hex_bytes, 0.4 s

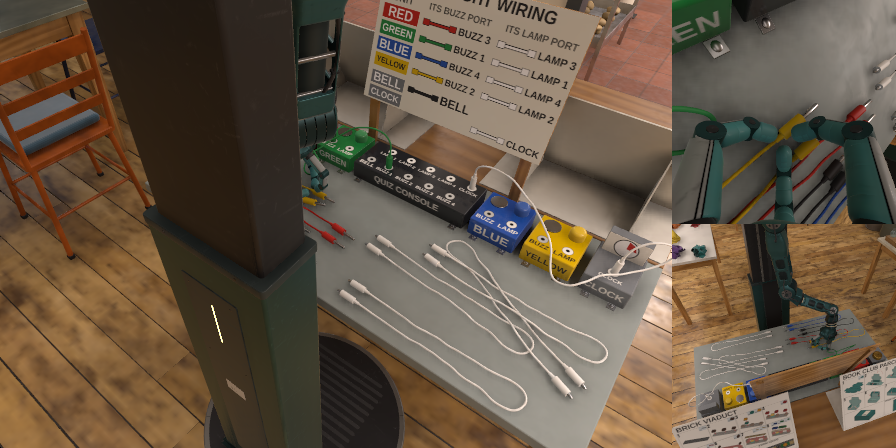R -46 775 889, 40 86 -32, -20 -26 -95, 20, tips 0 -17 136, 16 9 137, -16 9 137. Base. Camera 781, 0 70 71, 100 -1 0

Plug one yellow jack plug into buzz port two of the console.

7FF7FF80A800800800F0F8008278007FD80F80182D7E0806800800800
